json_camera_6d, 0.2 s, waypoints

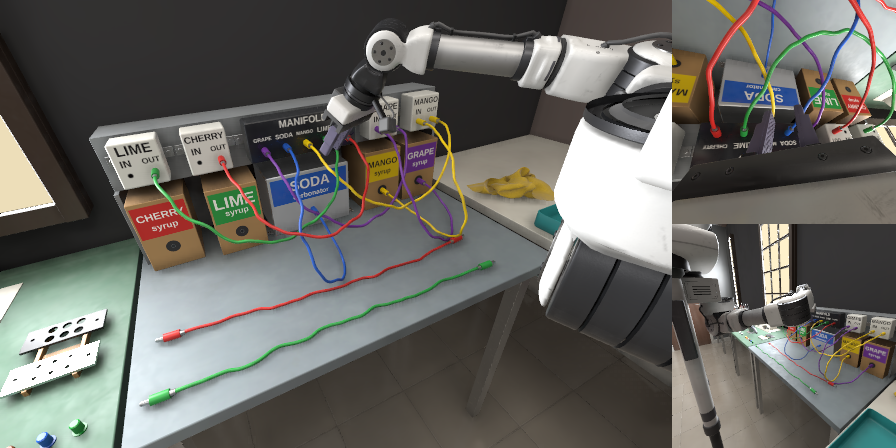R -10 -168 662, -41 54 73, -58 46 -67, 28. Base. Camera 499, -5 -84 -54
{"arm": {"position": [-0.010, -0.168, 0.662], "rotation": [0.701, 0.703, -0.120, -0.581, 0.465, -0.668], "gripper": 0.028}, "base": [0.000, 0.000, 0.000]}

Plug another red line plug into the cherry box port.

{"arm": {"position": [-0.053, -0.127, 0.627], "rotation": [0.782, 0.621, -0.043, -0.439, 0.501, -0.746], "gripper": 0.028}, "base": [0.000, 0.000, 0.000]}
